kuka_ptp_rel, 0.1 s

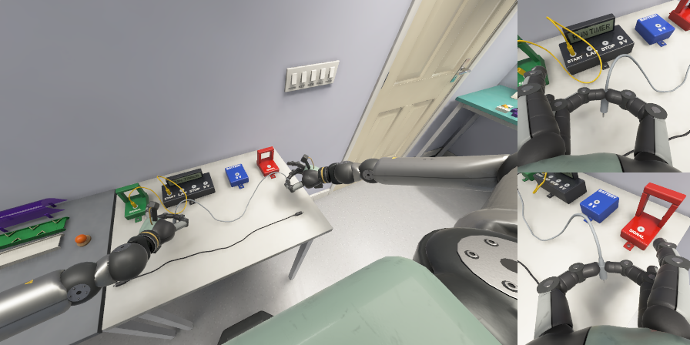R joints 70 83 -107 106 -3 11 156, 550 -338 889, 61 56 -56, 68 -73 2, 5, tips 0 -14 128, 23 77 145, 0 8 131, -23 77 145. L joints 66 55 -106 125 5 -50 164, 548 100 905, 75 -33 -57, -46 -88 -9, 0, tips 0 11 129, 23 -86 141, 0 -5 131, -23 -85 141. Torso joints 751. Base. Camera 127 -32 1477, 63 -27 -73, -39 -92 0

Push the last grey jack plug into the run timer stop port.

R: PTP_REL {A1 -1.03, A2 -1.23, A3 -0.83, A4 -0.51, A5 4.62, A6 -2.28, A7 1.31}
R: GRIP(0.0)
R: SET_thumb({thumb_x 0.0, thumb_y 2.1, thumb_z -2.1})
R: SET_middle({middle_x 0.0, middle_y -2.0, middle_z -3.1})
L: PTP_REL {A1 -0.48, A2 -4.42, A3 -2.35, A4 -2.14, A5 10.64, A6 -3.96, A7 -5.95}
L: GRIP(0.1)
L: SET_middle({middle_x 0.0, middle_y 1.0, middle_z -1.0})
L: SET_ring({ring_x 0.0, ring_y 1.1, ring_z -0.1})
SET_torso({t1 0.9})
